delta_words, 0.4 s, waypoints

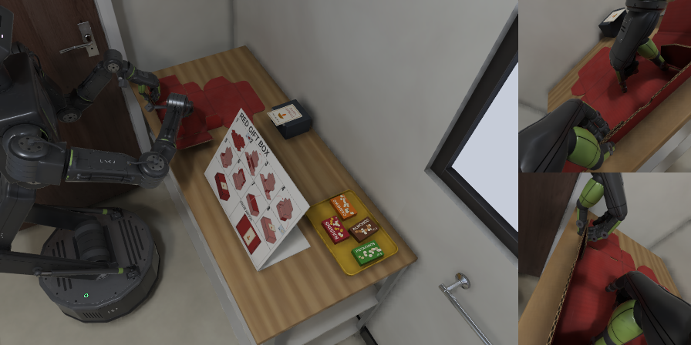R -276 1170 1148, 2 100 1, -11 0 99, 64, tips 15 -8 124, 15 98 126, 6 44 74, -10 40 66, -21 39 60. L -397 1138 1241, 0 100 0, -96 0 -29, 1, tips 16 -34 123, 21 -52 122, 3 -48 126, -13 -48 122, -27 -49 109. Base. Camera 1188, 2 79 61, 100 -3 0

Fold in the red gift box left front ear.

R right 12 down 2 near 21 ccw 2 open 1t500500500i500504498m500499500r500500500l500500500 L right 7 down 1 near 27 ccw 3 close 1t501477491i500506498m502514492r500500500l500500500 B500500500
